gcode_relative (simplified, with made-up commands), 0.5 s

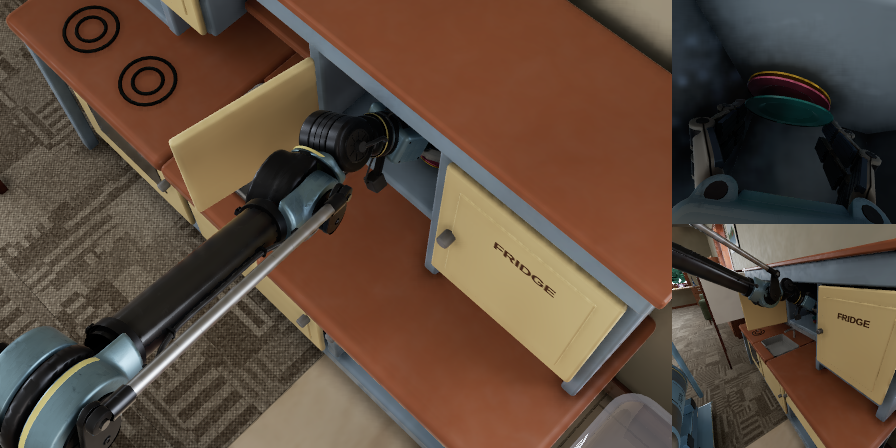R 125 1012 264, 16 80 -58, -99 13 -9, 98. Camera 540 410 1461, -32 27 -91, 70 71 -4

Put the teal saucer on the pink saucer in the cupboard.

G91 G1 X1.1 Y-0.1 Z-6.3 A0.1 B0.1 C0.0 S113.1
